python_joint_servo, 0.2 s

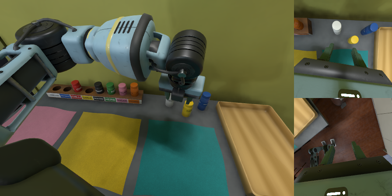R joints 113 88 -58 123 -78 109 -143, 366 -436 159, 0 0 -100, -1 -100 0, 54. L joints 132 29 -91 108 -106 90 -93, 552 104 119, 41 7 -91, 15 -99 -1, 57. Torso joints 319. Base. Head 29 43. Camera 214 39 425, 64 35 -68, 48 -88 0
right.servo_j([1.974, 1.538, -1.011, 2.141, -1.354, 1.903, -2.496])
right.gripper.move(0.054)
left.servo_j([2.301, 0.503, -1.587, 1.888, -1.851, 1.573, -1.615])
left.gripper.move(0.057)
torso.move(0.319)
base.move(0.000, 0.000, 0.000)
head.move(0.498, 0.751)

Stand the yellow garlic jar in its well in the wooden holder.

right.servo_j([1.974, 1.538, -1.011, 2.141, -1.354, 1.902, -2.496])
left.servo_j([2.279, 0.438, -1.595, 1.828, -1.877, 1.553, -1.611])
